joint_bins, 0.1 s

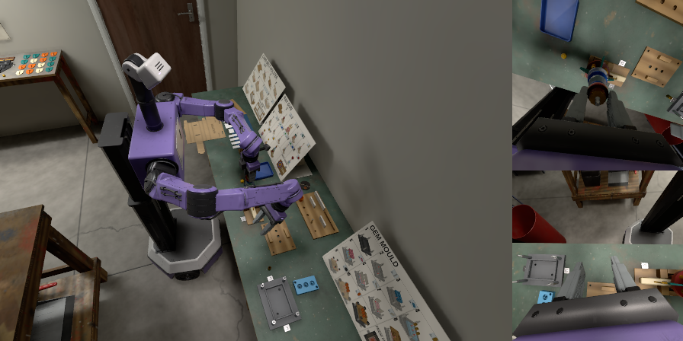R joints 139 43 24 89 -9 -127 44, 431 -404 205, -53 -19 -82, -33 94 0, 49. L joints 90 -12 106 70 -47 -133 -33, 425 -159 228, 0 0 -100, 29 -96 0, 37. Torso joints 729. Base. Camera 296 -880 1171, 13 61 -78, 99 -16 4

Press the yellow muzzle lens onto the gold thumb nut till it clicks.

128 128 128 128 128 128 128 132 128 128 128 128 128 128 128 99 128 128 128 128
